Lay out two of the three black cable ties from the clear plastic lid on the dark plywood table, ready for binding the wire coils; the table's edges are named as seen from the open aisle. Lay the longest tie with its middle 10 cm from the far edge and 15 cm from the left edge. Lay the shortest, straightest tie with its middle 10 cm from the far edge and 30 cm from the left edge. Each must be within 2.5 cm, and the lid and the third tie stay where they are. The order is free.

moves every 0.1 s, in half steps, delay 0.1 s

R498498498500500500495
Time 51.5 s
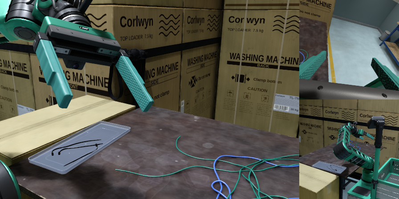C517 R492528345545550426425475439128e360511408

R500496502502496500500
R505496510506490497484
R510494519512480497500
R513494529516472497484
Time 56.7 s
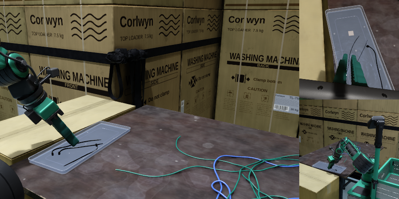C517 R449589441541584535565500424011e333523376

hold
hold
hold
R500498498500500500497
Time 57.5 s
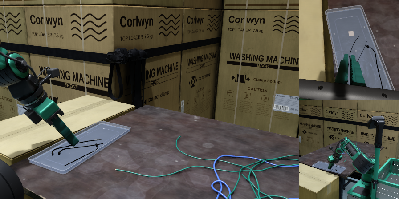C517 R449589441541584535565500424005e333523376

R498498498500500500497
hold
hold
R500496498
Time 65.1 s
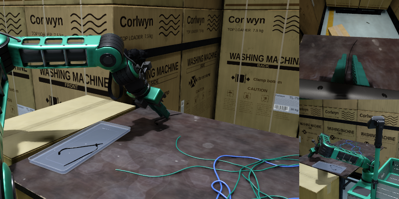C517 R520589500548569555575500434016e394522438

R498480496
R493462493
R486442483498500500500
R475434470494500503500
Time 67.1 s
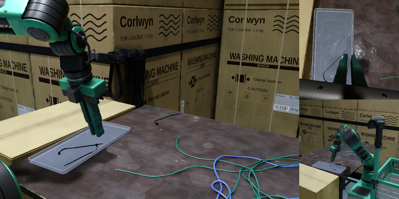C517 R466580433515596523583501443010e368491395

R454508438490498505500e483508490
R465504453e494506499
R481502474
R493500489
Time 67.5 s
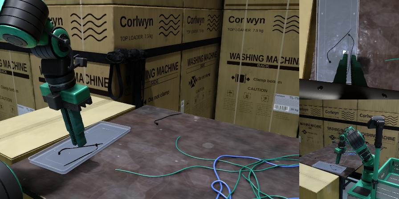C517 R458582421512597519583501445010e360492386

hold
R498498496498500500500
R500500496
R504512500
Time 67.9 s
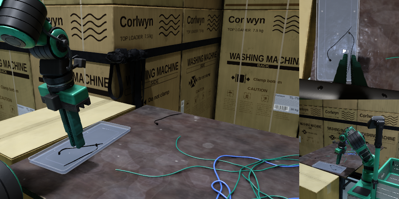C517 R457582421512598518583500444010e360493386

R508526501
R508530501498500502500
R504526500e531504549
R500522498
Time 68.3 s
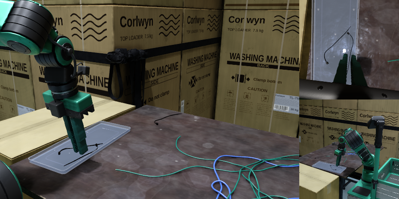C517 R459587422511598517583501445010e362492389

R498516498
R500508498
hold
hold
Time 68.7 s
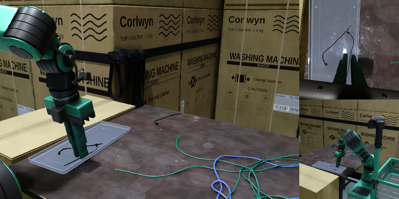C517 R459590422511598517583501445010e363493392

hold
hold
R500498498500500498497
hold
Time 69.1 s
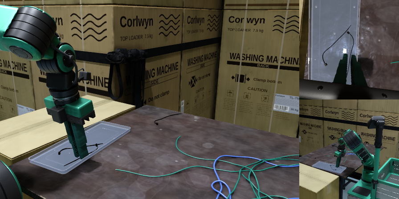C517 R459590422511598517583501445010e363493392

hold
R500498496500500500497
R500496496
R500482498502502498500
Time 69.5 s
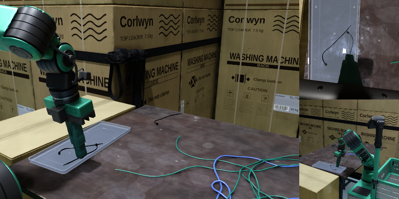C517 R459590422511598517583500445000e363494392

R500464498
R502444500506504495500e506492495
R506430501507506493500e501494492
R508432503507506491500e501494492
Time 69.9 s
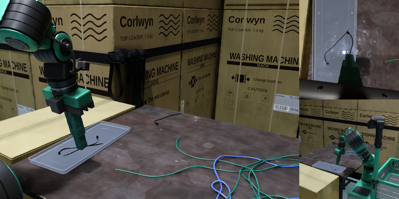C517 R460582422514597520582500443000e361493388

R511446505507506493500e506494499
R506468501506504495500
R502488498
hold
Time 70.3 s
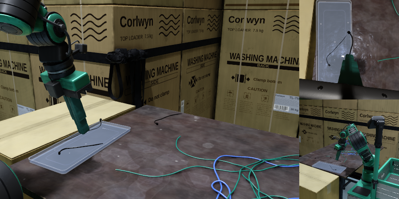C517 R462573423519595523580499440000e358492383

R498498498
hold
hold
hold
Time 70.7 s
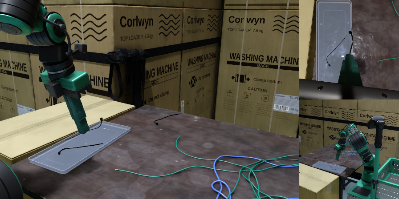C517 R461573423519595523580499440000e358492383

hold
hold
hold
hold
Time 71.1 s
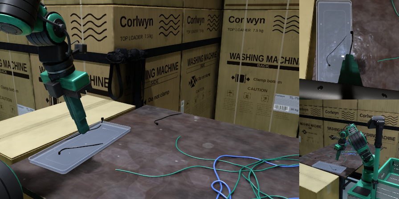C517 R461573423519595523580499440000e358492383

hold
hold
hold
R515494507500502498500
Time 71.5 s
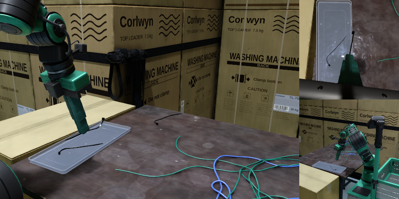C517 R461573423519595523580499440000e358492383

R532490517
R553488529502504498500e566474556
R568484538504508498500e578472565
R579484547504510498500e589472566
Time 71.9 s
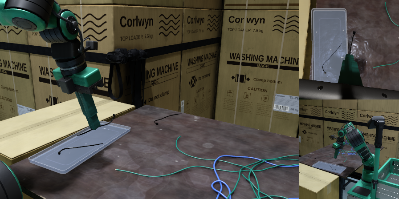C517 R470571429520595523578498438000e364490387

R587484550504508498500e594472563
R591486554506508495500e596478563
R589488554506508495500e596484561
R587492552506508495500e594492561
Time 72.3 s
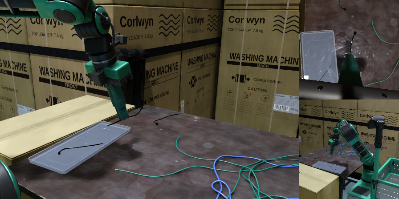C517 R489568440523594524574499433000e380484397

R591494554506510495500e596498563
R589496554506510495500e596504561
R587498552506508495500e594510559
R589498552506508495500
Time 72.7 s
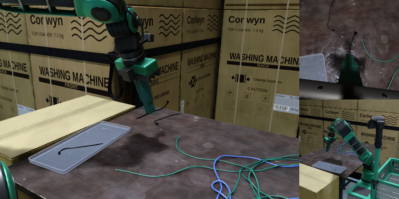C517 R509568452527593525570499428000e397482407

R591500554504510496500
R591498554504510496500
R591500554506508495500
R589506550506508495500
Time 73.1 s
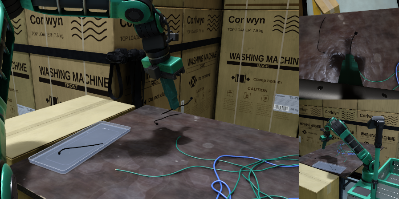C517 R529568464531592525565499424000e415483415

R583516548506508495500
R572540543504508496500
R553562529504506496500
R530568515
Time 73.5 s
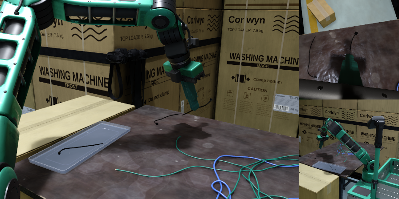C517 R545574474534591525560500420000e431489423

R510558503
R500542500
R498534498
R496522498
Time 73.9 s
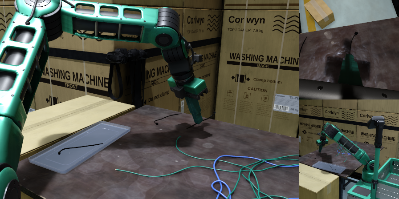C517 R548586476535590526560500420000e434496429

R498516498500500500500
R498508498
hold
hold
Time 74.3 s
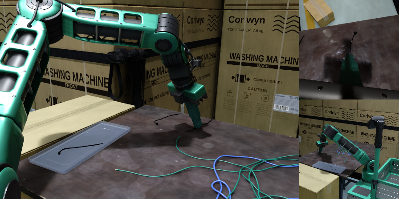C517 R548590476535590526560500420000e434498431

hold
R498498496500500500516
hold
hold
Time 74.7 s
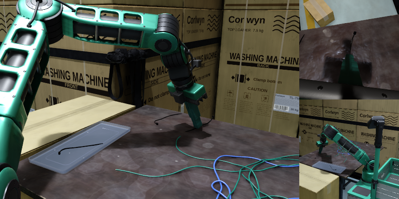C517 R548590476535590526559500420000e434498431

hold
R498488498
R498474498
R493456495500500500518
